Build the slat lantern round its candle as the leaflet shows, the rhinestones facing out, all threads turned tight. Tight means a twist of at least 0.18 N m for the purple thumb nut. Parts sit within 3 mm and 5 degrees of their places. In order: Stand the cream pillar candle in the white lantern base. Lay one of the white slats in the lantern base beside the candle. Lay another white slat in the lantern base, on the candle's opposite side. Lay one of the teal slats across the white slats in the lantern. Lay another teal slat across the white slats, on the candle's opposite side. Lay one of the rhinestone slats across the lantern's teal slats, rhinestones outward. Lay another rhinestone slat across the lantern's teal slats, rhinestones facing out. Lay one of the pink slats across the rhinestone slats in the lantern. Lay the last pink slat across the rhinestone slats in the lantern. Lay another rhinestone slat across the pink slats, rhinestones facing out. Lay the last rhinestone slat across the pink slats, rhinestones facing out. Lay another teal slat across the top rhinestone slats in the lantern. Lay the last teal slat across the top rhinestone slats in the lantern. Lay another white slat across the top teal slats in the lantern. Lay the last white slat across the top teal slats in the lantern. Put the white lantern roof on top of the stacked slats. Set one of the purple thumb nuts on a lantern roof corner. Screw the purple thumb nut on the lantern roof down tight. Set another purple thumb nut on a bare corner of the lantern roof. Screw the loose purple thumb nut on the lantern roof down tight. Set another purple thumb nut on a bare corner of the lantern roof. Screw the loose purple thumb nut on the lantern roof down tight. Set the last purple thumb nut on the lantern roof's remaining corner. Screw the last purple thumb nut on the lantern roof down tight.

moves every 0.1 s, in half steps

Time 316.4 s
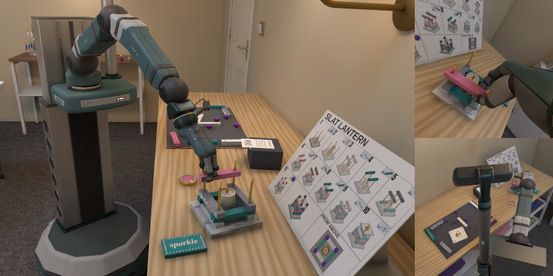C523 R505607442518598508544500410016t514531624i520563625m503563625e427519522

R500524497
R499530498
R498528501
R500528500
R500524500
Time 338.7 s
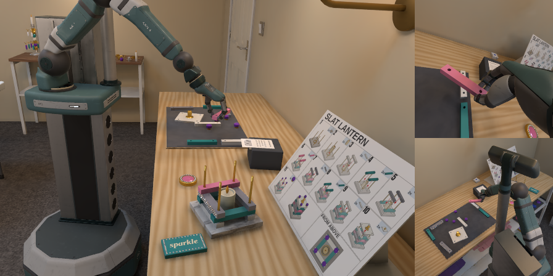C523 R513602552511597520589499455016t516532624i521564625m504563625e410499562

B466500500
B476500500
B486500500
B495500501
B501500506
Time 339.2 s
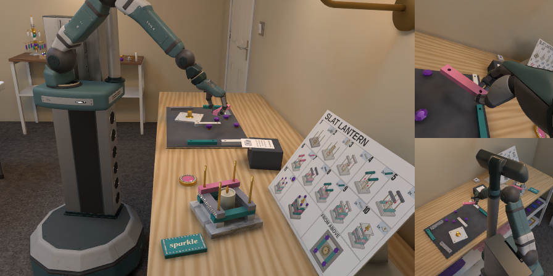C523 R514602563511597520589499455016t516532624i521564625m504563625e411499574

B506500518
B510500531
R500500503500498500500 B514501543
R500500503 B517501553
B519501561
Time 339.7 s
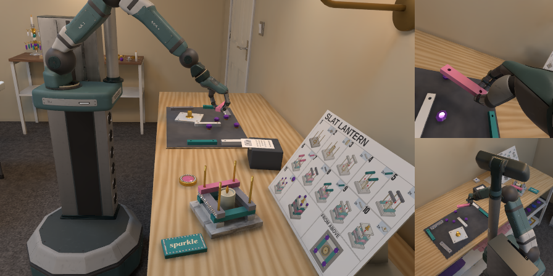C523 R517602578508597521595499468016t516532624i521564625m504563625e414499576

B521501567
R501498502 B523502573
B524502577
B524502576
B523502573
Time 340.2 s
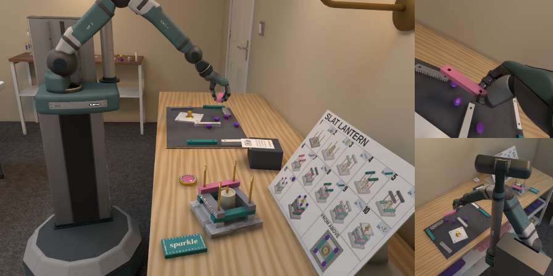C523 R517602611502597523600499495016t516532624i521564625m504563625e419499580

B522502569
B520502563
B517501556
R499500498 B514501547
Rt500518494 B511501537
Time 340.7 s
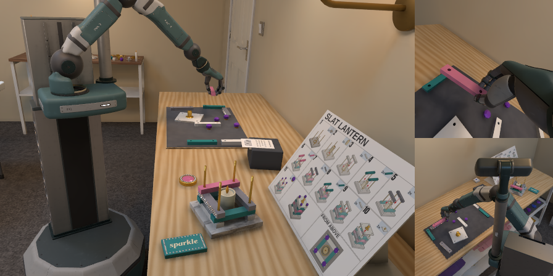C523 R511602637497597523598499518016t516532624i521564625m504563625e422499585

B508501525
B504501512
R500500497
hold
hold
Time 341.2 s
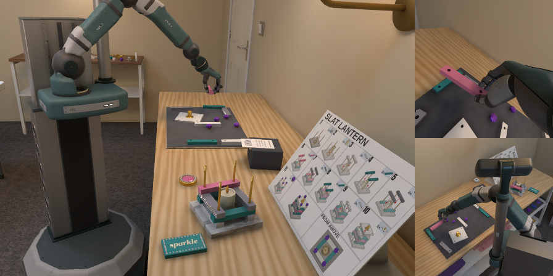C523 R509602641496597523598499522016t515532624i521564625m504563625e422499585

R506476491500502500500 B500500500
R517456478500504500500
R537458452500510500500
R556476423500516500500
R568490402500520500500
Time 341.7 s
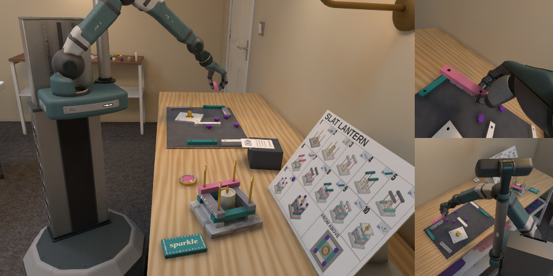C523 R516595632498597523599499515016t515532624i521564625m504563625e422497580

R572494390500522500500
R570494384500524500500
R565498380500524500500
R557498376500522500500
R553496374500522500500
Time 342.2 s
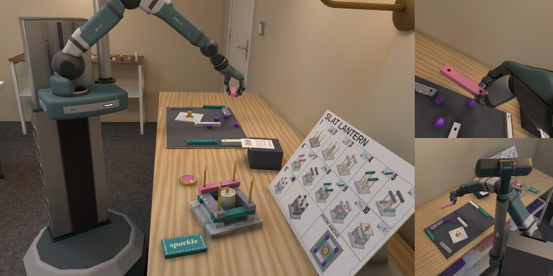C523 R534594601502597523600500493016t515532624i521564625m504563625e429500570

R548496370500522500500
R542498369500522500500
R536498368499522498500
R531498368499522498500
R524498365500522500500
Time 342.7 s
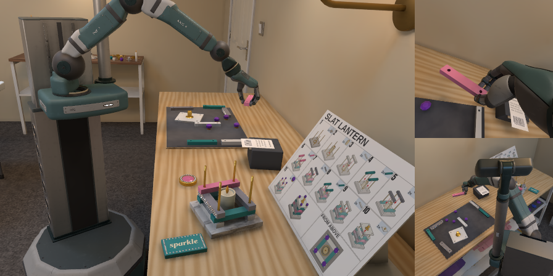C523 R545593567507597522596500473016t515532624i521564625m504563625e434503558

R520496363500522500500
R514496365500520500500
R509496364498520501500
R501498364500520500500
R497498365499520498500
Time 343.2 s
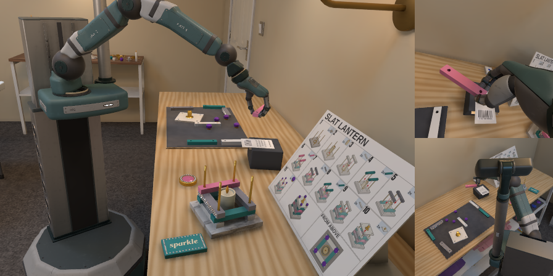C523 R549593531510597520589500454016t515532624i521564625m504563625e437507545

R491496364499520498500
R486498363500522500500
R480498365500522500500
R476496367500520500500
R470496369500520500500
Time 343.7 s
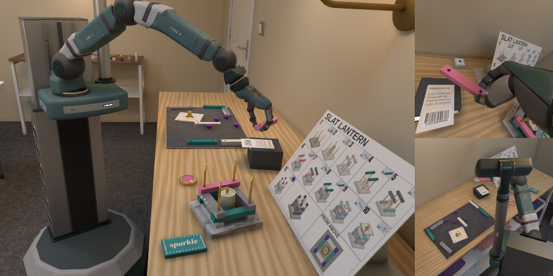C523 R546592495514597518578500438016t515532624i521564625m504563625e436511532

R465498368500520500500
R459498370500520500500
R456498372500520500500
R449496374499520498500
R445498375497518500500t502518494m501492497
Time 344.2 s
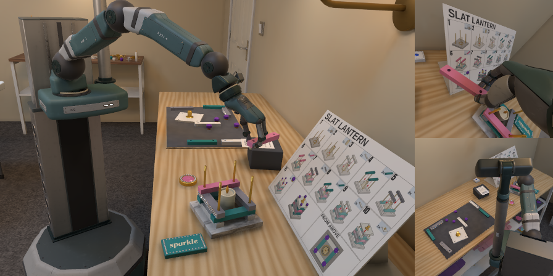C523 R535591461517597515565500424016t515532624i521564625m504563625e433516519

R440496378498518501500
R438498382500520500500
R437498390500518500500
R438500402500516500500
R444500415500514500500
